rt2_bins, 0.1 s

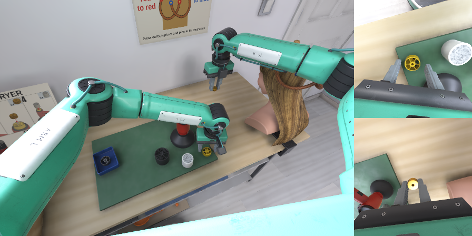R 689 -271 196, -1 0 -100, 15 -99 0, 23. L 463 -196 50, -1 0 -100, 17 99 0, 55. Base. Head -9 49. Camera 133 -14 668, 64 -10 -76, -15 -99 0

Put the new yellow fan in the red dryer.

0 128 128 128 128 128 128 215 128 128 125 128 128 128 127 128 128 128 128 128
